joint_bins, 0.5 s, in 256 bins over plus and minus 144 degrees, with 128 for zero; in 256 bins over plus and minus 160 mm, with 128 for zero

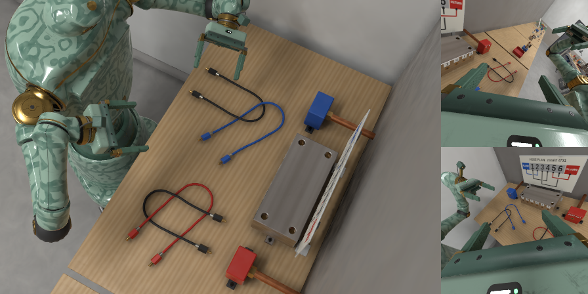R joints 83 49 -10 134 -122 118 -3, 383 -184 1285, 59 63 -50, 70 -71 -8, 110. L joints 60 34 -15 118 -110 93 -20, 465 99 1203, 21 -93 -32, -89 -32 34, 110. Torso joints 298. Base. Camera 779 -565 2415, -15 35 -92, 89 45 2

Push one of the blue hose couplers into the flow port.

128 128 128 128 128 128 128 255 128 128 128 128 128 128 128 255 128 167 105 127
